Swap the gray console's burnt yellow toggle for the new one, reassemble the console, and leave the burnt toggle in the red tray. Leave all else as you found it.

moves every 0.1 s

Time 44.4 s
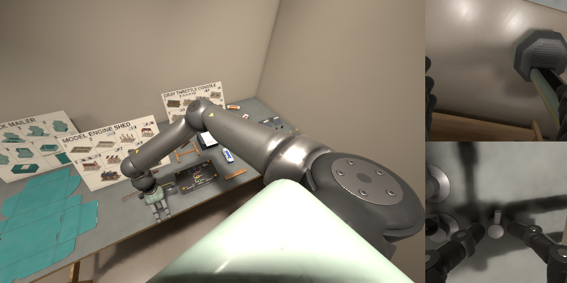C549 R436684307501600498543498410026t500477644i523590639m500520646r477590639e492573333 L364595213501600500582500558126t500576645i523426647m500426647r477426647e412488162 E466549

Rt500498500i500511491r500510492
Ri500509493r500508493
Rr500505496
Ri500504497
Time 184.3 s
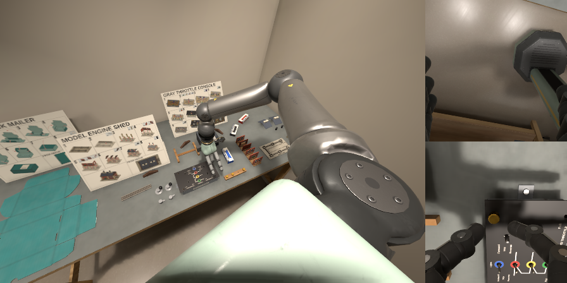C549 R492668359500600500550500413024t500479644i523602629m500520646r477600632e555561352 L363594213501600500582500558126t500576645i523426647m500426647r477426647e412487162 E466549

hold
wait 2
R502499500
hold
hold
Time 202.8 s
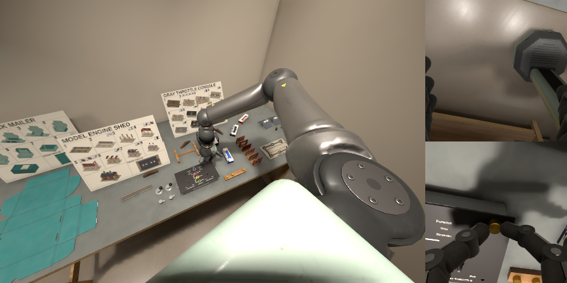C549 R492675360500600501579499561011t500484644i523582643m500512646r477583644e551560353 L363595213501600500582500558126t500576645i523426647m500426647r477426647e412488162 E466549

R501499499500547501500t500499500i500502499
R501500499501557501500
R501500499501559501500t500499500i500503499m500501500r500502499e504509499
R500500500501558501500m500501500
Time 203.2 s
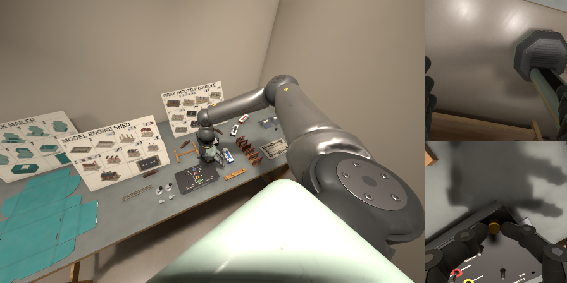C549 R492675359500600500598500481013t500482644i523585642m500513646r477586642e554564352 L363595213501600500582500558126t500576645i523426647m500426647r477426647e412488162 E466549

R500499500501558501500t500498501i500519487m500500501r500515489
R501500499500558501500m500497501r500516487
R501499499500554501500e502508499
R501499500500534500500m500495500
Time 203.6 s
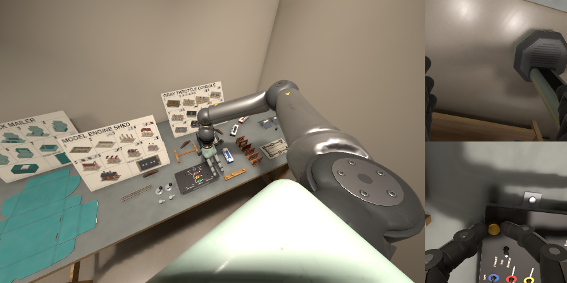C549 R492675360500600500554500416013t500481645i523601630m500512647r477598634e556568352 L363594213501600500582500558126t500576645i523426647m500426647r477426647e412488162 E466549

R501499500500509500500t500501500m500499499
R500500500500478500500t500504499i500499500m500494497r500504496
R500499500500453500500t500507498i500497503m500490495r500501499
R501499500500443499500t500507497i500494505m500488495r500497502
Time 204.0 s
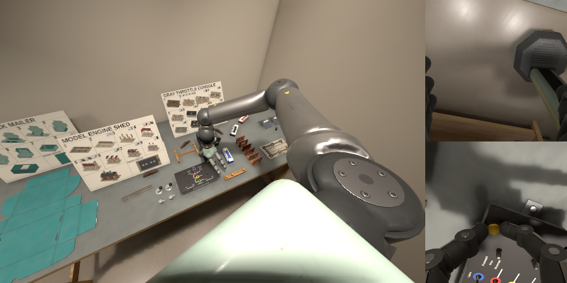C549 R492675360500600500577500436010t500483645i523601631m500511646r477597634e555567352 L363594213501600500582500558126t500576645i523426647m500426647r477426647e412488162 E466549

R501499500500441499500t500507498i500494505m500487495r500495504e492487502
R501499499499441500500i500494505r500495503
R500498499499442500500t500507498i500494505r500497502
R500498499500442499500i500493505
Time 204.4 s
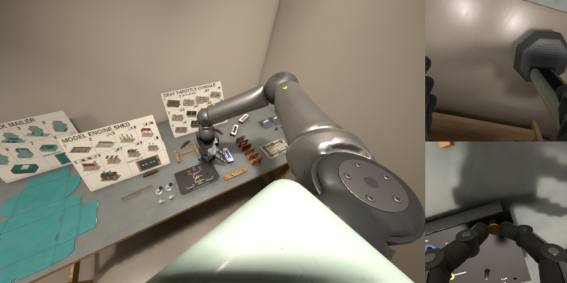C549 R492675360500600500595500530009t500484644i523594637m500510646r477588641e553562352 L363594213501600500582500558126t500576645i523426647m500426647r477426647e412488162 E466549

R501499499500446499500t500505498i500496503m500490496
R501499499499465500500t500501500i500501499m500496499
R501499498500491500500t500499500i500505497m500500499r500503498
R501499498500523500500m500500499
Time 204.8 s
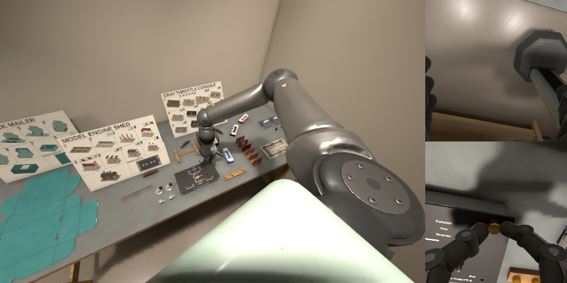C549 R492675360500600501579499561012t500483645i523592638m500512647r477587641e552560352 L363594213501600500582500558126t500576645i523426647m500426647r477426647e412488162 E466549

R501499498500547501500t500499500m500500499e501508500
R500500499501557501500t500498500m500500499
R500500499501558501500t500498500m500501500
R501499500501559501500
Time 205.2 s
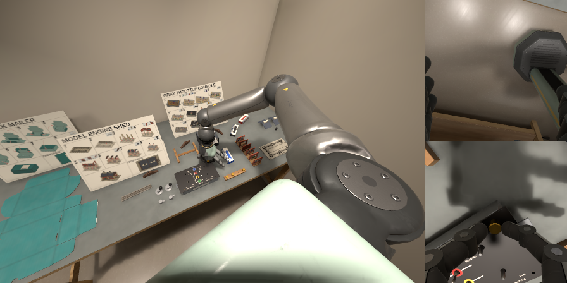C549 R492675360500600500598500481014t500481645i523595636m500513646r477588641e554564352 L363594213501600500582500558126t500576645i523426647m500426647r477426647e412488162 E466549

R501499500501559501500t500502500i500508493r500514489
R501500499500559501500t500505500r500515488e501508499
R501500499500554501500
R501499500500534500500t500501500
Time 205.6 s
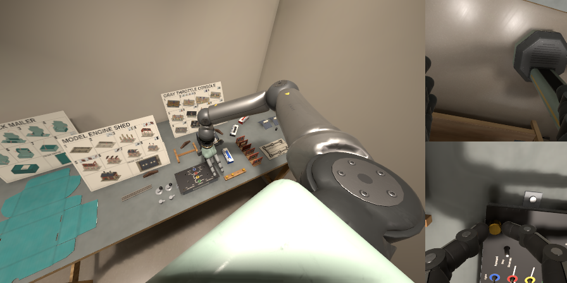C549 R492675360500600500559500419012t500483645i523602630m500513646r477598633e556568352 L363595213501600500582500558126t500576645i523426647m500426647r477426647e412488162 E466549

R501500499500508500500t500502499i500499501m500495498r500504497
R501500499500477500500t500505497i500495504m500490496r500500499
R501499499500453499500t500507497i500494505m500487495r500496503
R501499499500443499500t500507497i500494505m500489496r500494505
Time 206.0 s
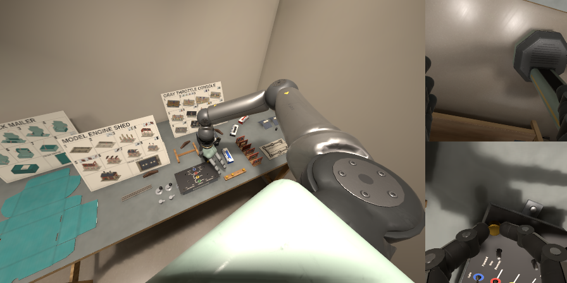C549 R492675360500600500577500436009t500484644i523599632m500511645r477598633e555567352 L363595213501600500582500558126t500576645i523426647m500426647r477426647e412488162 E466549

R501499499499441500500t500508497i500494505r500494505
R501498499499442500500i500494505r500494505e493488502
R501498499500441499500i500493505r500493505
R501499499500442499500i500493504
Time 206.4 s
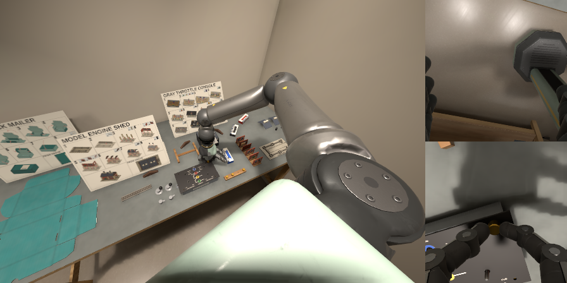C549 R492675360500600501595500531009t500484644i523591638m500511646r477591639e553562352 L363594213501600500582500558126t500576645i523426647m500426647r477426647e412488162 E466549

R501499499499446499500i500493504m500489496r500497502
R501498499499466500500i500493504r500498501
Ri500493504
R502499498i500493503r500498501
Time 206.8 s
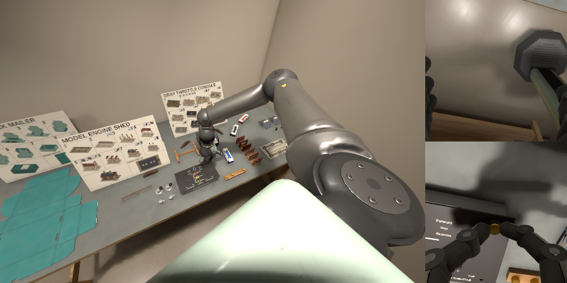C549 R492675360500600500575500566009t500484644i523584642m500511646r477588641e552560352 L363594213501600500582500558126t500576645i523426647m500426647r477426647e412488162 E466549

R501499498500500500500r500497502
Rt500505498i500498501m500491496
Rt500502500i500502499m500497499r500499500
R502499499500504500500t500499500i500503499m500501500r500502499
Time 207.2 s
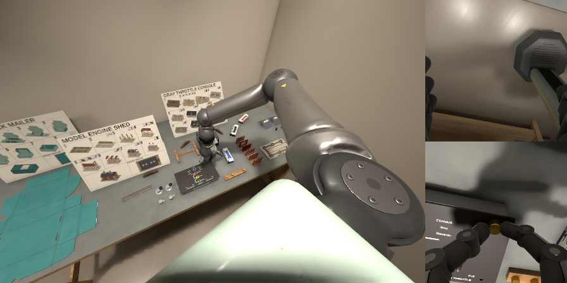C549 R492675360500600500575500566010t500484644i523580644m500512646r477585642e552560352 L363594213501600500582500558126t500576645i523426647m500426647r477426647e412488162 E466549

R502499499501525500500
R501500498501547500500t500499500m500501500r500502499e503507499
R500500499501557501500t500499500
R501500500501559501500t500498500m500501500
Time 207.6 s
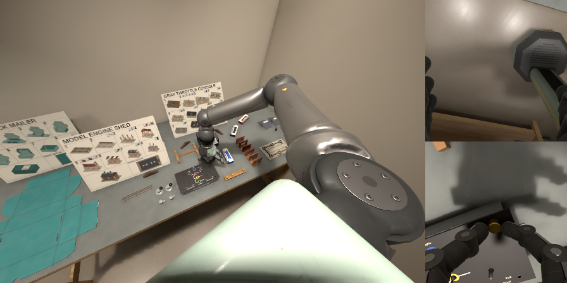C549 R492676360500600500600500503013t500483645i523582643m500513647r477587641e553564352 L363596213501600500582500558126t500576645i523426647m500426647r477426647e411488162 E466549

R501500500500558501500
R501499500501558501500i500520486m500498500r500515488e503509499
R501499499501558501500m500495500
R500499499501554501500
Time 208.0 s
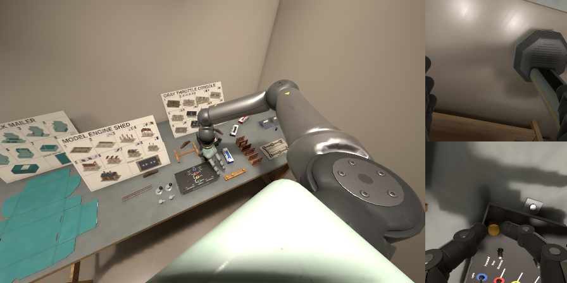C549 R492675360500600500566500425013t500481645i523598633m500511647r477599632e556568352 L363595213501600500582500558126t500576645i523426647m500426647r477426647e411488162 E466549

R501499500500534500500m500495500
R500500500500508500500t500502499m500496498
R500500500500477500500t500505498i500498502m500492496r500497502
R500499500500453500500t500507498i500494505m500489495r500494505e495490502
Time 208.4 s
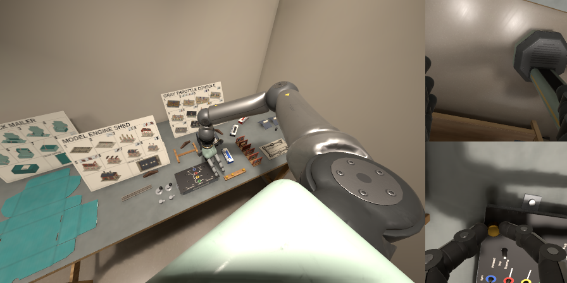C549 R492676360500600500570500428010t500482644i523601630m500510646r477600631e556569352 L363595213501600500582500558126t500576645i523426647m500426647r477426647e411488162 E466549

R500499500499443499500t500507498m500488495r500494505
R500499500499441499500t500507498i500494505m500488495r500494505
R500499499499441500500i500494505r500494505
R501498499500442500500i500493505m500488494r500493505
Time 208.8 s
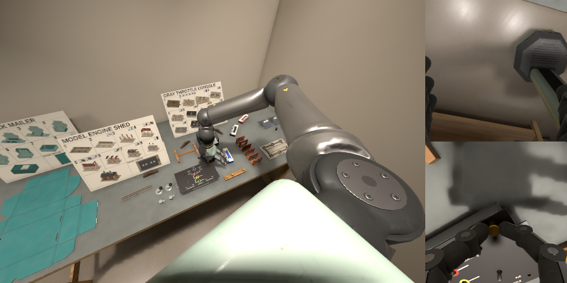C549 R492675360500600500600500508009t500484644i523594636m500510646r477594636e554564352 L363595213501600500582500558126t500576645i523426647m500426647r477426647e412488162 E466549

R501498498500441500500i500493505r500493504e491487502
R501499498499445499500t500504499i500496503m500491496r500496503
R501499498499466499500t500502499i500502499m500497499r500502499
R501499498500492500500t500499500i500504497m500501500r500505497
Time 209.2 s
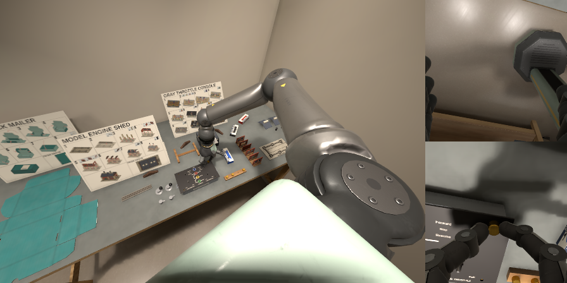C549 R492675360500600500575500566010t500483644i523591639m500511647r477590639e551560352 L363595213501600500582500558126t500576645i523426647m500426647r477426647e412488162 E466549

R501499497500523501500
R502499498500547501500t500499500
R502500499501556500500t500498500i500504497m500500499
R501500500501559500500i500503498
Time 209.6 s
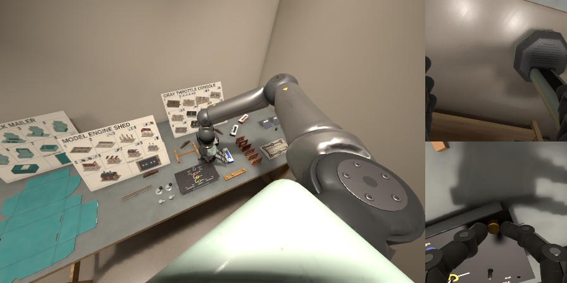C549 R492675360500600500600500503013t500482644i523591639m500512646r477593637e553563352 L363595213501600500582500558126t500576645i523426647m500426647r477426647e411488162 E466549

R500500499501558501500t500498500m500501500e503509499
R500499499501558501500t500500501i500511490m500499501r500509493
R500499499501559501500t500503501m500496501
R501500500500555501500m500495500
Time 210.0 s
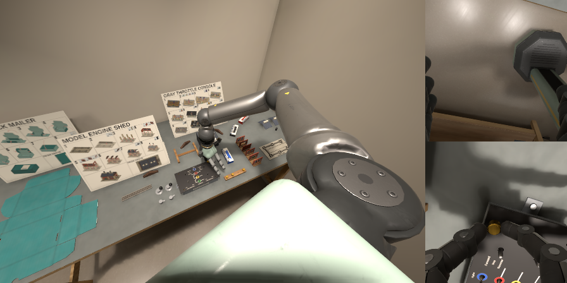C549 R492675360500600500566500425012t500482645i523597634m500512647r477601631e556568352 L363595213501600500582500558126t500576645i523426647m500426647r477426647e412488162 E466549

R501500500500534500500t500505500m500493499r500503497
R501500500500508500500t500501500m500497499
R501500500500477500500t500504498i500504496m500493497e497495501
R501500500500453500500t500507497i500502499m500488494r500498501
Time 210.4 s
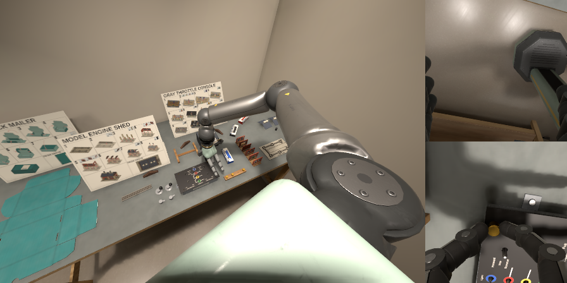C549 R492675360500600500570500428010t500483645i523598634m500511647r477599632e556569352 L363595213501600500582500558126t500576645i523426647m500426647r477426647e411488162 E466549

R500499500500443499500t500509496i500498502m500485493r500496504
R501499499500441499500i500495504r500494505e493489502
R501499499499442500500i500493505r500494504
R501498499499442499500i500494505r500495504
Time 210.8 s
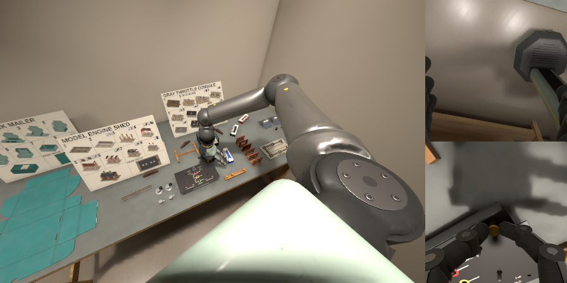C549 R493675360500600500600500509009t500484645i523593637m500510647r477592638e554564352 L363594213501600500582500558126t500576645i523426647m500426647r477426647e412488162 E466549

R501498499499441499500m500486494r500496503
R501499498499446500500t500506498i500497502m500490496r500497502
R501499498500467500500t500502500i500500499m500496499r500499500e494493501
R501499498500492500500t500499500i500503498m500501500r500502499
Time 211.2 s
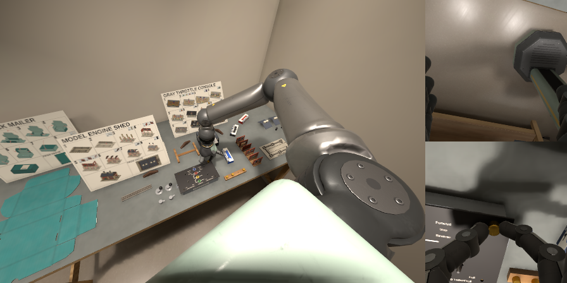C549 R492675360500600501576500566010t500483645i523587641m500511647r477589640e552560352 L363594213501600500582500558126t500576645i523426647m500426647r477426647e412488162 E466549

R502499497500522500500
R502499498500547501500t500499499m500500499
R501499499501557501500t500499499m500500499
R501500500501558501500t500497500m500502499e503510499
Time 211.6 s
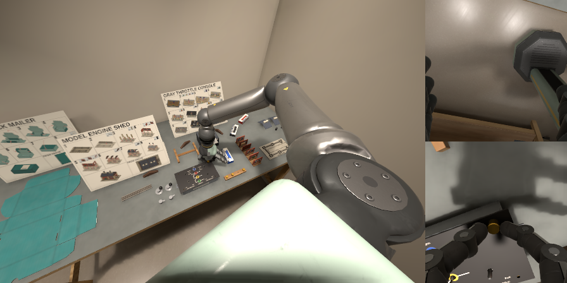C549 R492675360500600500600500503013t500482644i523592638m500512647r477592638e554563352 L363594213501600500582500558126t500576645i523426647m500426647r477426647e412488162 E466549

R500500499501558501500t500497500m500502500
R500500500501559501500t500499501i500511491m500498500r500510491
R501500499500558501500t500499500m500495500
R501499499500555500500e501507499
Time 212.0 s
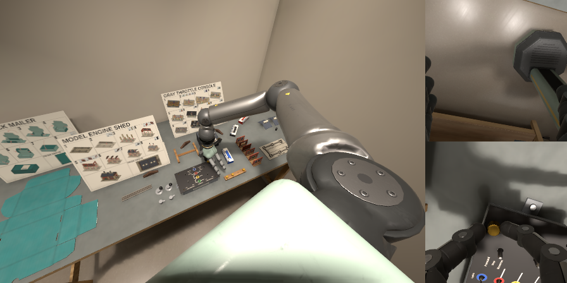C549 R493675360500600500566500425014t500480645i523600631m500511647r477599632e556568352 L363595213501600500582500558126t500576645i523426647m500426647r477426647e412488162 E466549

R501499500500534500500m500497500r500505496
R500499500500508500500t500503499i500501499m500495498r500501499
R500499500500477500500t500507498i500497502m500491495r500498502
R500499500500453500500t500509497i500493506m500487493r500494505
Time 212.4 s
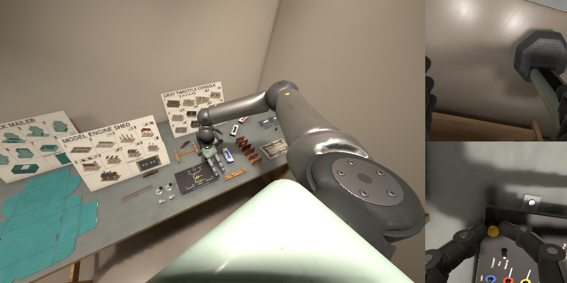C549 R492675360500600500570500428010t500482644i523600631m500510646r477601630e556568352 L363595213501600500582500558126t500576645i523426647m500426647r477426647e411488162 E466549

R500499500500443500500t500507498m500488494r500494505
R500499500500441500500t500506498i500494505m500487494r500494505e494488502
R500499499499441499500i500494505r500494505
R500498499499441499500i500493505r500493505
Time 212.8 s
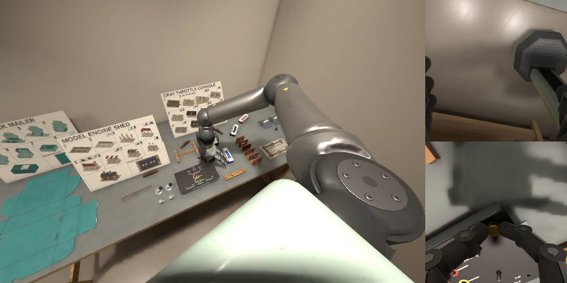C549 R492675360500600500600500497009t500483644i523595636m500509646r477595635e553564352 L363594213501600500582500558126t500576645i523426647m500426647r477426647e411488162 E466549

R500498499499441499500r500493504
R501499498500446500500r500493504
R501499497500467500500r500493504
R501498497500488500500r500493504
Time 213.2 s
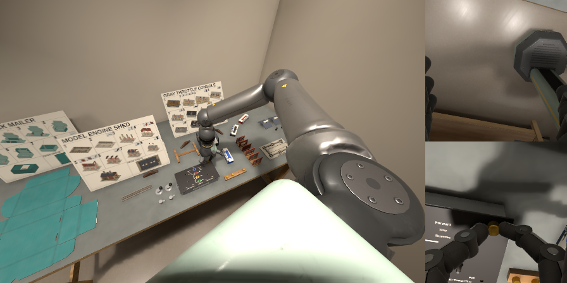C549 R492675360500600501575500566009t500483644i523586642m500510646r477586641e552560352 L363594213501600500582500558126t500576645i523426647m500426647r477426647e412488162 E466549

Rr500493504
Rr500493503
R502499497t500504499i500502499m500490496r500496502
R502499498t500501500i500501500m500497499r500501499
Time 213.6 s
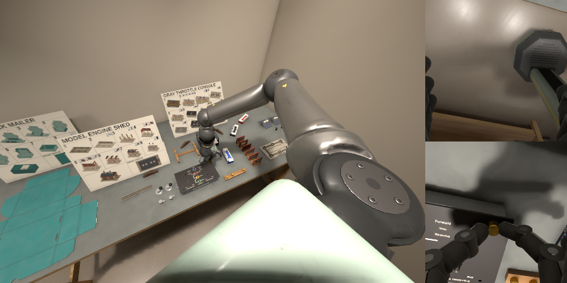C549 R492675360500600501574500567009t500483644i523587642m500510646r477579644e552560352 L363594212501600500582500558126t500576645i523426647m500426647r477426647e412488161 E466549

R502499498499504500500t500499500m500501500r500504498
R502499498500525500500
R502499498500548500500t500499500m500501500r500503499e500508500
R501500498500557501500t500499500
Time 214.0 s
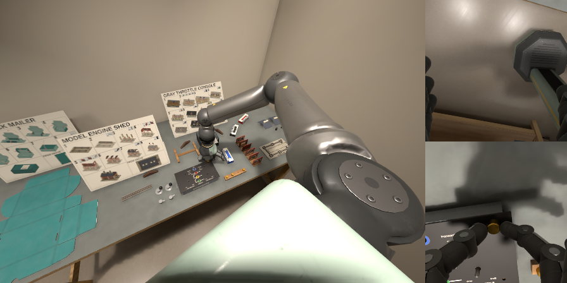C549 R493675360500600500597500524013t500482644i523586642m500512647r477583642e553562352 L363594213501600500582500558126t500576645i523426647m500426647r477426647e412488162 E466549

R501500499501559501500t500499500i500502499m500501500r500502499
R500500499501558500500
R500500499501558500500t500500501i500515489m500498500r500519487e501508499
R500500499501558501500t500498501i500516487m500495500
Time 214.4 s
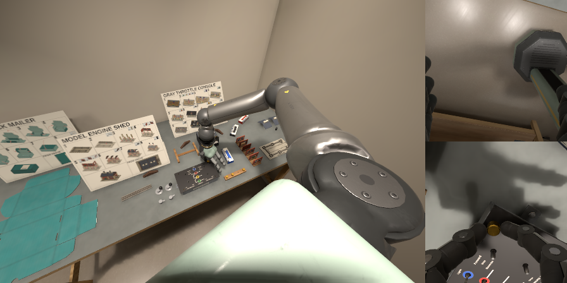C549 R492675360500600501581500441014t500481644i523593638m500512647r477593637e555566352 L363594213501600500582500558126t500576645i523426647m500426647r477426647e412488162 E466549

R500499499501554501500
R501499500500535500500t500501500i500507494m500496499
R501500500500508500500t500505498i500503497m500493496r500499500
R500499500500477500500t500508497i500499501m500488494r500495504
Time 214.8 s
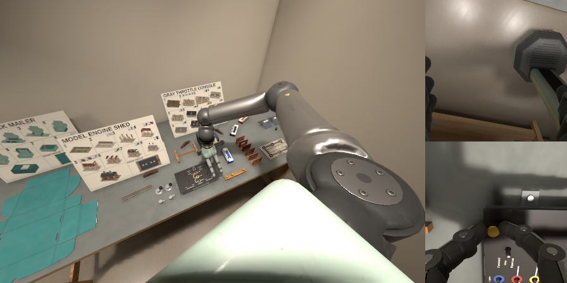C549 R492675360500600500551500414012t500481645i523600631m500510647r477602630e556569352 L363594213501600500582500558126t500576645i523426647m500426647r477426647e412488162 E466549

R500499500500453500500t500508497i500494505m500488494r500494505e494489502
R500499500499443500500t500508498m500488495r500494505
R500498500499441500500t500507498i500493505r500494505
R501498500500442500500i500494505m500487494r500493505
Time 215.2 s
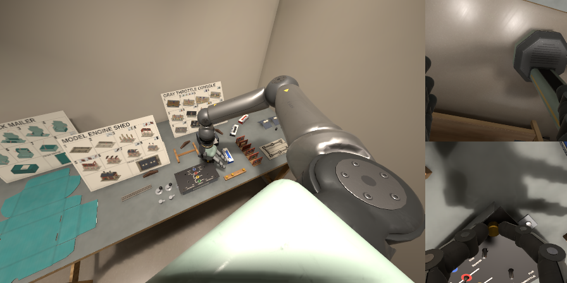C549 R493675360500600500597500476009t500483644i523594636m500509646r477595636e554565352 L363595213501600500582500558126t500576645i523426647m500426647r477426647e412488162 E466549

R501499499500441499500r500493504
R501498499500442499500i500494504r500493504
R501498499499445499500t500505499i500496502m500490496r500496502
R501499498499466499500t500502500i500500499m500497499r500502499
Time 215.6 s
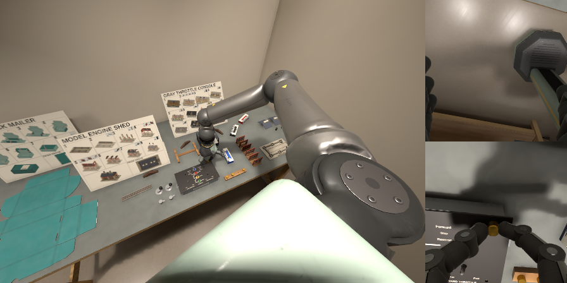C549 R492675360500600500577500563009t500483644i523587641m500509647r477587640e552561352 L363595213501600500582500558126t500576645i523426647m500426647r477426647e412488162 E466549

R502499498500493500500t500499500i500504498m500501500r500504498
R502499498500523501500e501502500
R502499498500547501500m500500499r500502499
R501499498501557501500t500499500m500500499
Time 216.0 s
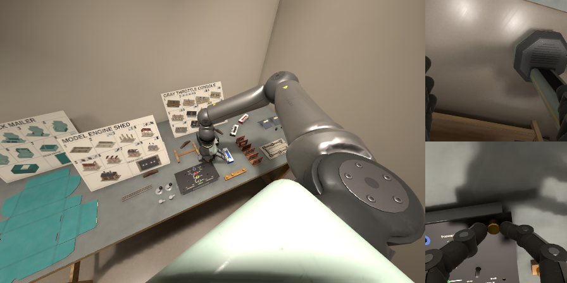C549 R493675360500600500597500525012t500481645i523592638m500511647r477591638e553562352 L363595213501600500582500558126t500576645i523426647m500426647r477426647e412488162 E466549

R501500499501558500500t500498500m500501500
R500500499500559501500
R500500499501559501500t500499500i500511491r500511491e502509499
R500500500501559500500t500503499i500510492m500495498r500510492
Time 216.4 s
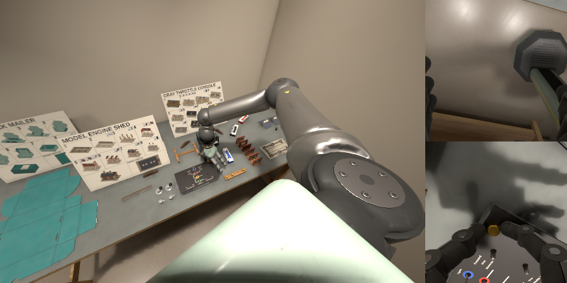C549 R492675360500600500581500441015t500480645i523596635m500512647r477596635e555566352 L363595213501600500582500558126t500576645i523426647m500426647r477426647e412488162 E466549

R500499499500555501500t500507498i500505496m500490496r500504496
R501499499500534501500t500509497i500497502m500486494r500495504
R500499500501508500500i500493505m500488495
R500499500500477500500t500507498i500494505r500494505
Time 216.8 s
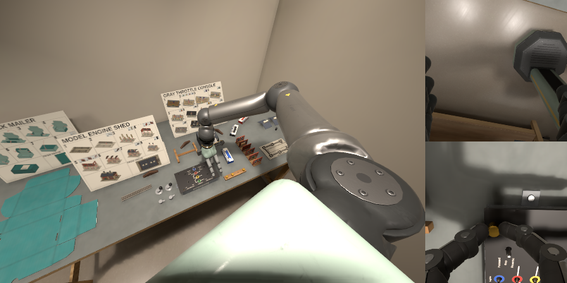C549 R492675360500600500551500414009t500483644i523596635m500510646r477596635e556569351 L363594213501600500582500558126t500576645i523426647m500426647r477426647e412488162 E466549

R500499500500453500500i500493505m500488495r500493505e494490502
R500499500500443499500i500493504r500493504
R501499500499442499500i500494504r500494504
R501499499499441499500i500494503r500494503
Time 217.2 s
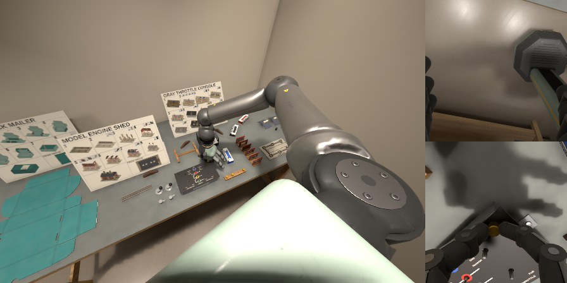C549 R493675360500600500599500487009t500483644i523588640m500510646r477587641e554565352 L363595213501600500582500558126t500576645i523426647m500426647r477426647e412488162 E466549

R501499499499441500500i500493504r500494503
R501499499499442500500i500495503r500496502
R502499499500445499500t500504498m500491496r500498501e493489501
R502499498500466499500t500502500i500502499m500497499r500501500
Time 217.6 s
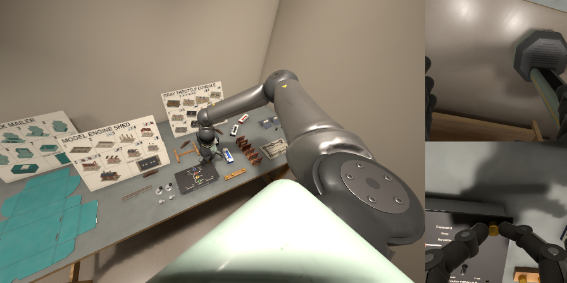C549 R492675360500600501578500563009t500483644i523583643m500510646r477583643e552561352 L363595213501600500582500558126t500576645i523426647m500426647r477426647e412488162 E466549

R502499498500492500500t500500499i500503498m500501500r500502499
R502499498500523500500t500499500
R502500498500547501500m500501500
R501500499501556501500t500499500
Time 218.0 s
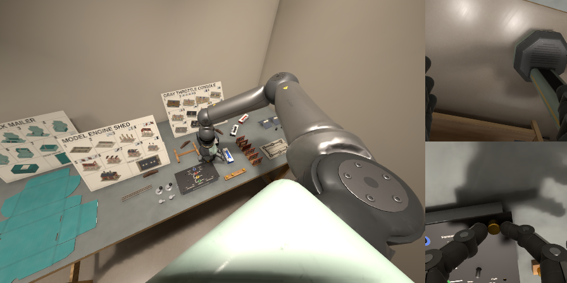C549 R493675360500600500594500535012t500482644i523585642m500512647r477584642e553562352 L363595213501600500582500558126t500576645i523426647m500426647r477426647e412488162 E466549

R501499499501558501500t500499500e502509499
R500500499500559501500
R500500500500558501500t500498501i500517488m500499500r500518487
R500500499501559500500m500495500
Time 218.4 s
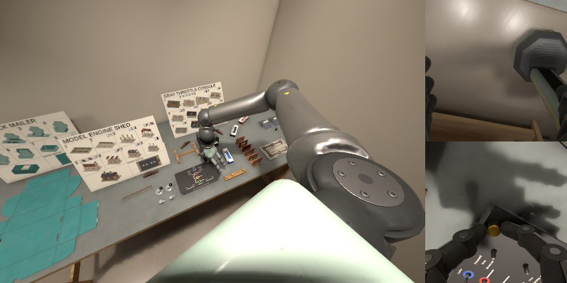C549 R492676360500600500587500450014t500481644i523588640m500512647r477587640e555568352 L363596213501600500582500558126t500576645i523426647m500426647r477426647e411488162 E466549

R500499499501555500500t500500501m500498499e499506500
R500499499501533500500t500504499i500503497m500493497r500504497
R500499500500508501500t500507498i500497503m500489495r500494505
R500499500500477500500t500508497i500493505m500488494r500494505
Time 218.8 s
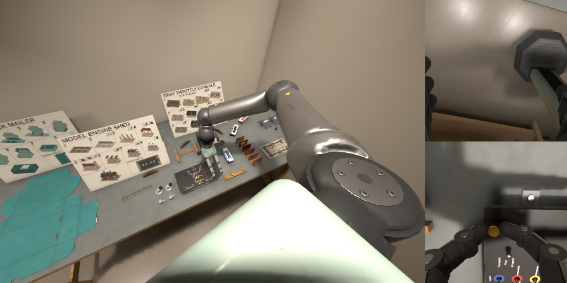C549 R492675360500600500555500417010t500483644i523599632m500510646r477599633e556568352 L363594213501600500582500558126t500576645i523426647m500426647r477426647e412488162 E466549

R500499500500453499500t500507498i500494505m500487495r500494505
R500499500499443499500i500494505r500494505
R501498500499442500500i500493505r500493505
R501499500499442500500t500506498
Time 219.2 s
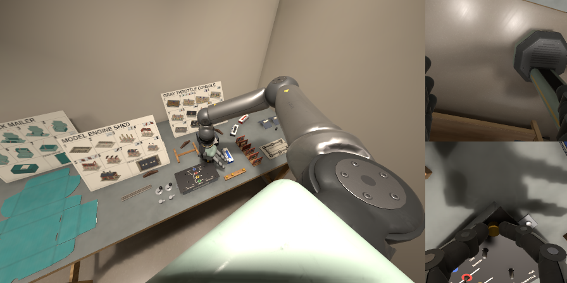C549 R493675360500600500599500486009t500483644i523591638m500510646r477590639e555565352 L363594213501600500582500558126t500576645i523426647m500426647r477426647e412488162 E466549

R501499499500441500500i500495503e492488502
R501499499500441499500i500495503
R501499499499446499500i500494503
R501499499499466499500
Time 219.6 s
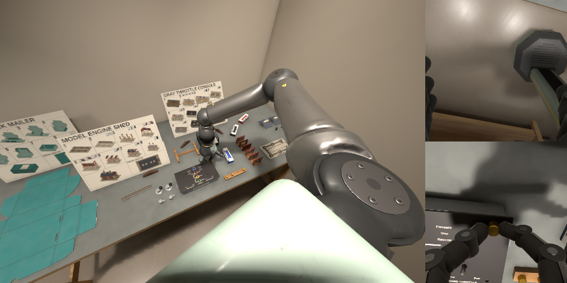C549 R492675360500600500578500563009t500483644i523585642m500509646r477585642e552560352 L363594213501600500582500558126t500576645i523426647m500426647r477426647e412488162 E466549

R502499498500489500500i500495502
R502499498i500495502
R502499498500500500500i500495502
Rt500505498i500497501m500491496r500503498
Rt500502500i500501500m500497499r500501499
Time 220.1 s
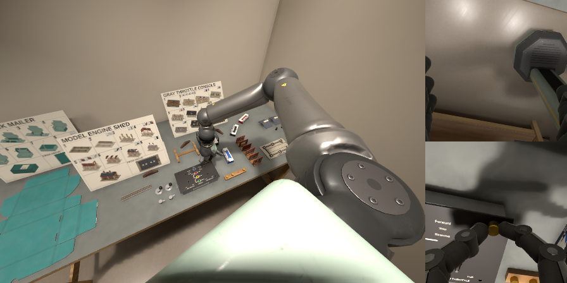C549 R492675360500600501575500567009t500483644i523579644m500509646r477585642e552559352 L363594213501600500582500558126t500576645i523426647m500426647r477426647e412488162 E466549

R502499498500504500500t500499500i500503499m500501500r500501500
R502499498500525500500
R502499498500547501500t500499500m500501500r500502499
R501500499501557501500t500499500
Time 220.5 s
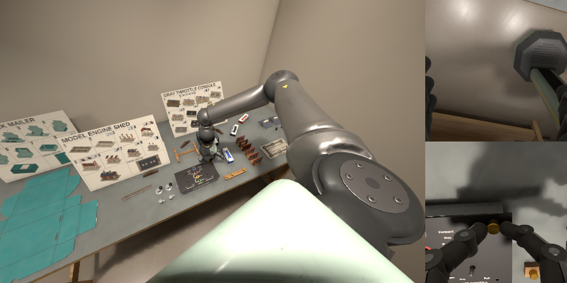C549 R493674360500600500594500535013t500481645i523581644m500511647r477585642e553562352 L363594213501600500582500558126t500576645i523426647m500426647r477426647e412488162 E466549

R500500499501558501500t500498500i500503498m500502500r500502499e502510499
R500500499501558501500r500502499
R500500500501558501500t500501500i500521486m500498500r500515489
R500500499500559501500t500505500m500495500r500516487
